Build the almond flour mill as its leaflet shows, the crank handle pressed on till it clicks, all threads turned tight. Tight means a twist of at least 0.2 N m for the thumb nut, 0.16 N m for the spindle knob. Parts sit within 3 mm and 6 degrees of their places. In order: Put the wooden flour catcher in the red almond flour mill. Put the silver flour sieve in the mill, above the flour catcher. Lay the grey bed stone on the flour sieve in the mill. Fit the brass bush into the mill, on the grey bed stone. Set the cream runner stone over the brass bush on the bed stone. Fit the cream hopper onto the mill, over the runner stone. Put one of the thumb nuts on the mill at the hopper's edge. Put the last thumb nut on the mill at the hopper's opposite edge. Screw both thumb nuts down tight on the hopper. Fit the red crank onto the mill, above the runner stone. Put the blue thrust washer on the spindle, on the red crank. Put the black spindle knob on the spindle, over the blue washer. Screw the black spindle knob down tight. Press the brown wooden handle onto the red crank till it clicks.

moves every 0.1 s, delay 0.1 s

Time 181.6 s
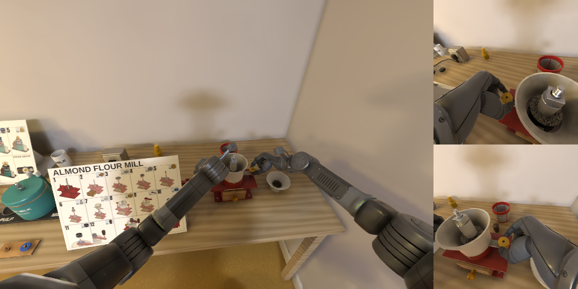C539 R540641379436577499499500600009t514531623i516566625m507543569r490540561l479540556e592589281 L497641375530591529570499429009t516469623i515433625m507456569r490460561l479461556e444622292

R501499497500516500500 L498498499500512500500m500500497l500500498
R501499497500518500500t507539480m500500497r500501498l500501498e514490496 L498498499500514500500m500500497r500499497l500500498
R500499496500518500500 L498498500500514500500
R500499496500519500500 L498498500500515500500m500499498l500499498e480496502
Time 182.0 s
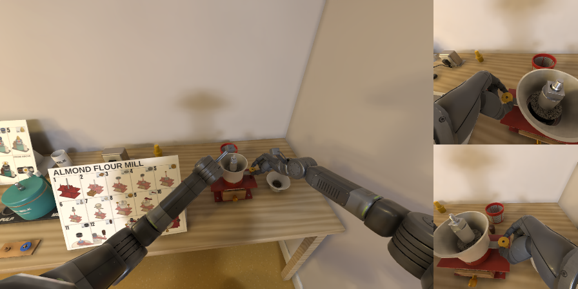C539 R540641379437577510516500599009t514531623i516567625m507544566r491540558l479541553e597585280 L497641375534591525560500420009t517469623i516433625m507456565r490460558l479460553e440621292

R500499497500520500500m500501498r499501498l500501498 L498498500501515500500
R500500497500522500500 L498498500501517500500m500499498r499499499
R499500496500527500500 L499498500500520500500
R497499497500530500500t509538480m500501500r500502499 L499498501500523500500
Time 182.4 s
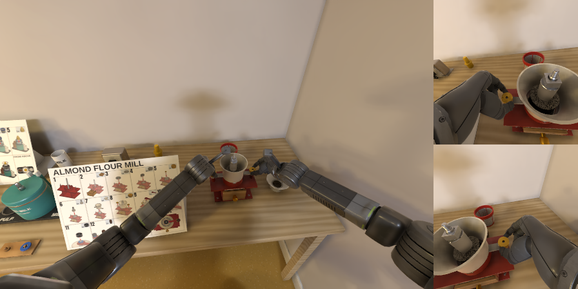C539 R540641379442577526542500591009t513532623i515567625m507544563r490542556l478542551e598590277 L497641375538591518542500409009t518469623i515434625m507455563r490459557l478459551e432620292

R497499497501532500500 L499498501500524499500r500498499l500499499
R498499498501527500500 L498497501500520499500
R499499499501516500500 L499497500500512499500
R500499500500506500500
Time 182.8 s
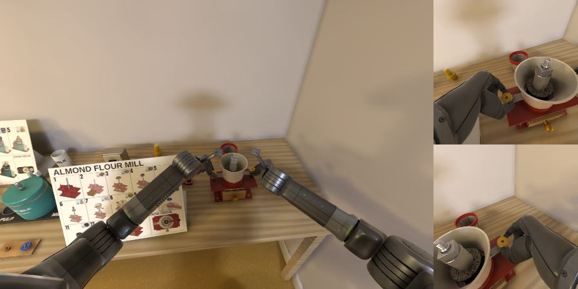C539 R540640379457577547573500568008t510533622i516567625m507545563r490543555l478542551e590600275 L497641375542591506514500401009t519469623i515434624m507455562r490457556l478458551e425616294

Rt513537481 L501497500500501500500
Lt500461480
Rt511529487i506469485 Lt499468486i506534485
Rt504511497i501491497 Lt500487496i503514496
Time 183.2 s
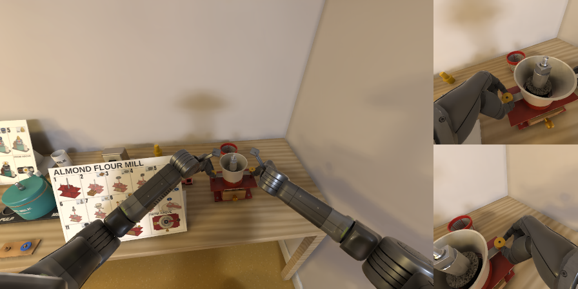C539 R541641379460577549577500564004t510534622i516560623m507545563r490543555l478542551e589601276 L497641376542591504511500401009t518469624i515434624m507455562r490457555l478458550e424616295

Rt499499500i499505501 Lt501500500i500499500
Rt500499500i500505501 L500498499t501501500
Rt501498500i500504500 Li500498500
Rt502498500i500503500 Lt500501499i500498500
